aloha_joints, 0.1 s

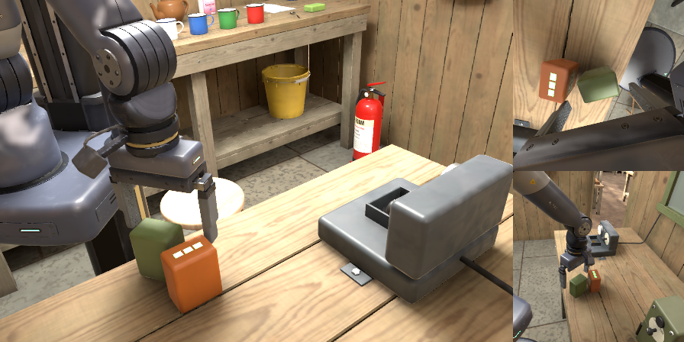R joints -66 31 105 0 45 76, 209 345 66, -1 0 -100, -18 -98 0, 110. Torso joints 516. Camera 634 562 405, -85 -19 -50, -18 98 -6
[-1.158, 0.535, 1.826, 0.008, 0.780, 1.335, 1.00, 0.516]

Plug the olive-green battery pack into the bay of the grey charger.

[-1.161, 0.586, 1.839, 0.000, 0.717, 1.342, 0.71, 0.516]
